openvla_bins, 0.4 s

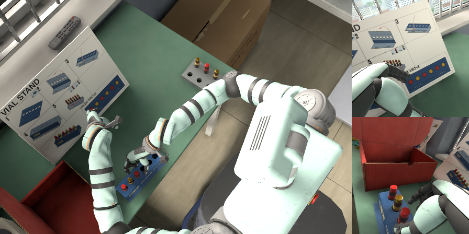R -135 190 1318, -3 79 61, -100 -3 -1, 28, tips 12 11 105, 12 67 106, 5 37 62. L -238 6 1307, 33 2 94, 77 58 -28, 81, tips 13 11 103, 18 -89 104, 3 -89 105. Base. Camera 1367, 1 -37 -93

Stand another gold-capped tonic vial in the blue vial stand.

128 123 115 128 128 128 90 128 128 128 128 128 128 128 128 128 128 128 128 128 128 128 255 128 128 128 128 128 128 128 128 128 128 128 128
